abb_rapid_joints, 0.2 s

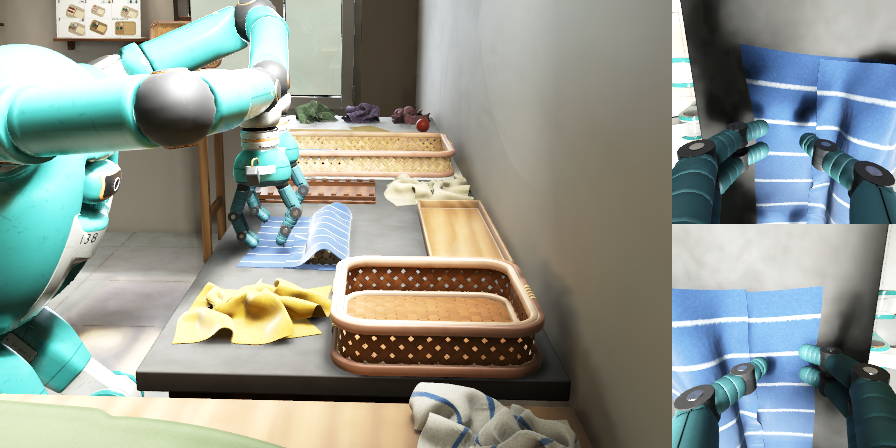R joints 120 59 -76 118 95 -87 -94, 447 -88 30, 4 -1 -100, -100 0 -4, 28, tips 0 -23 146, 12 22 146, -12 22 146. L joints 142 55 -102 116 -75 69 84, 446 60 32, 4 0 -100, 100 -1 4, 28, tips 0 23 145, 12 -22 147, -12 -22 146. Torso joints 328. Base. Camera 609 -1269 391, -4 96 -27, 100 4 0
T_ROB_R: MoveAbsJ [119.8,59.4,-76.4,118.0,95.2,-87.3,-94.3], vmax, fine, tool0;
T_ROB_R: g_MoveTo 27.8;
T_ROB_R: Set_thumb [0.0,-23.3,145.5];
T_ROB_R: Set_index [11.5,21.5,146.4];
T_ROB_R: Set_middle [-11.5,21.8,146.4];
T_ROB_L: MoveAbsJ [141.7,55.0,-102.3,115.5,-74.7,68.8,83.7], vmax, fine, tool0;
T_ROB_L: g_MoveTo 28.3;
T_ROB_L: Set_thumb [0.0,23.3,145.2];
T_ROB_L: Set_index [11.5,-22.4,146.6];
T_ROB_L: Set_middle [-11.5,-21.6,146.1];
Set_torso [328.3];
Set_base [0.0,0.0,0.0];

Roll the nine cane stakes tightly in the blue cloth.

T_ROB_R: MoveAbsJ [119.3,59.3,-76.6,118.4,94.5,-86.9,-94.0], vmax, fine, tool0;
T_ROB_R: g_MoveTo 28.0;
T_ROB_R: Set_thumb [0.0,-23.8,145.2];
T_ROB_R: Set_index [11.5,20.9,146.4];
T_ROB_R: Set_middle [-11.5,21.2,146.4];
T_ROB_L: MoveAbsJ [141.1,54.8,-102.7,115.8,-75.6,68.2,84.2], vmax, fine, tool0;
T_ROB_L: g_MoveTo 27.9;
T_ROB_L: Set_thumb [0.0,23.4,145.2];
T_ROB_L: Set_index [11.5,-22.1,147.4];
T_ROB_L: Set_middle [-11.5,-21.5,146.2];
Set_base [0.0,0.1,0.0];
